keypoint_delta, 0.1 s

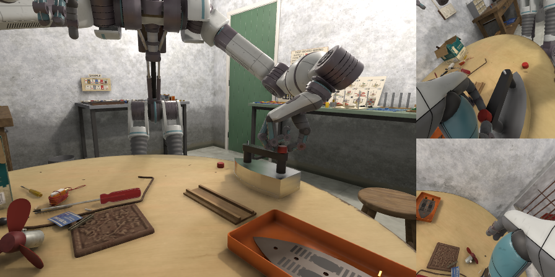R -310 -132 563, 0 100 0, 25 0 -97, 119, tips 21 -14 152, 30 130 154, 6 130 155. L 205 176 648, 0 100 0, 100 0 -7, 12, tips 26 -35 133, 26 -80 136, 9 -55 79. Base. Camera 291, 0 21 98, 100 0 0

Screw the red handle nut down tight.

R500500500i500500500m500500500 L500501499506499513499499492t499502500i500499500m500500500 B500500500
